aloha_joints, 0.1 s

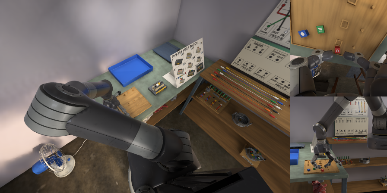R joints -70 49 -49 117 42 51 117, 474 225 37, -3 -2 -100, -83 -56 4, 24, tips 0 -25 158, 30 124 157, 0 22 160, -30 125 157. Torso joints 770. Camera 20 134 829, 54 -18 -82, -31 -95 0
[-1.219, 0.857, -0.863, 2.036, 0.731, 0.893, 2.050, 0.16, 0.000, -0.025, 0.158, 0.030, 0.124, 0.157, 0.000, 0.022, 0.160, -0.030, 0.125, 0.157, 0.770]

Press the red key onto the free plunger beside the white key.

[-1.200, 0.874, -0.836, 2.031, 0.754, 0.870, 2.019, 0.16, 0.000, -0.025, 0.158, 0.030, 0.124, 0.157, 0.000, 0.022, 0.160, -0.030, 0.125, 0.157, 0.770]
